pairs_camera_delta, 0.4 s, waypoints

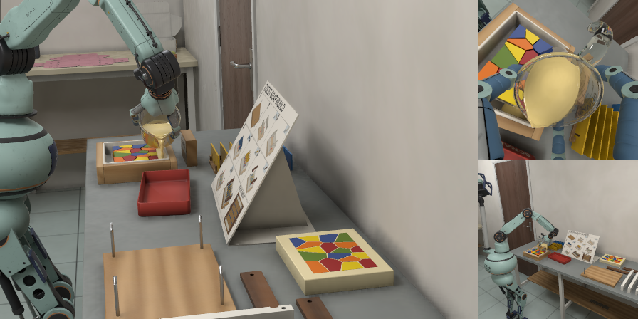R -214 -109 2107, -11 43 90, 97 -13 18, 103, tips 0 -60 147, 51 30 147, -52 30 146. Base. Camera 586, -3 -96 -26

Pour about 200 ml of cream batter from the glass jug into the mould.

position x=+0 y=-2 z=+0 rotation rx=+0.4 ry=+0.0 rz=+0.0 grip=-15 thumb thumb_x=+0 thumb_y=+25 thumb_z=-2 index index_x=-35 index_y=-20 index_z=-7 middle middle_x=+38 middle_y=-17 middle_z=-6 | base forward=+0 left=+0 turn_left=+0.0
